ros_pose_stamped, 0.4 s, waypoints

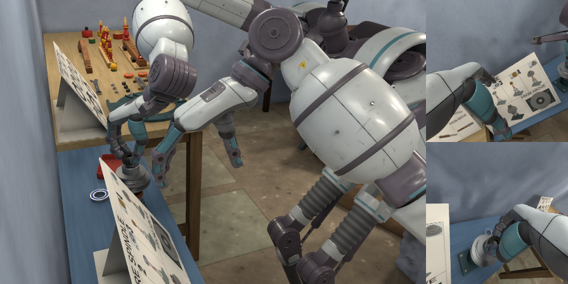R 693 -11 202, 0 -2 -100, 63 -78 1, 26, tips 34 35 152, 33 83 155, 7 79 153. L 626 297 335, 0 0 -100, -100 0 0, 119, tips 22 14 152, 30 -130 154, 6 -130 154. Base. Camera 841 833 703, -36 -80 -48, -92 39 4
right_pose: {position: {x: 0.6930, y: -0.0110, z: 0.2017}, orientation: {x: 0.942, y: 0.335, z: -0.005, w: 0.008}}
right_gripper: {position: 0.0258}
right_thumb: {thumb_x: 0.0342, thumb_y: 0.0353, thumb_z: 0.1524}
right_index: {index_x: 0.0331, index_y: 0.0835, index_z: 0.1546}
right_middle: {middle_x: 0.0072, middle_y: 0.0795, middle_z: 0.1533}
left_pose: {position: {x: 0.6263, y: 0.2969, z: 0.3346}, orientation: {x: -0.707, y: 0.708, z: 0.000, w: 0.002}}
left_gripper: {position: 0.1190}
left_thumb: {thumb_x: 0.0215, thumb_y: 0.0136, thumb_z: 0.1519}
left_index: {index_x: 0.0299, index_y: -0.1296, index_z: 0.1536}
left_middle: {middle_x: 0.0058, middle_y: -0.1301, middle_z: 0.1545}
base: {forward: 0.0000, left: 0.0000, turn_left: 0.000}

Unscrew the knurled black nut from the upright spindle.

right_pose: {position: {x: 0.6948, y: -0.0092, z: 0.2023}, orientation: {x: 0.699, y: 0.715, z: -0.003, w: 0.001}}
right_gripper: {position: 0.0000}
right_thumb: {thumb_x: 0.0226, thumb_y: 0.0658, thumb_z: 0.1412}
right_index: {index_x: 0.0313, index_y: 0.0648, index_z: 0.1493}
right_middle: {middle_x: 0.0082, middle_y: 0.0668, middle_z: 0.1474}
left_pose: {position: {x: 0.6279, y: 0.2978, z: 0.3335}, orientation: {x: -0.707, y: 0.707, z: 0.000, w: 0.000}}
base: {forward: 0.0005, left: 0.0002, turn_left: 0.001}
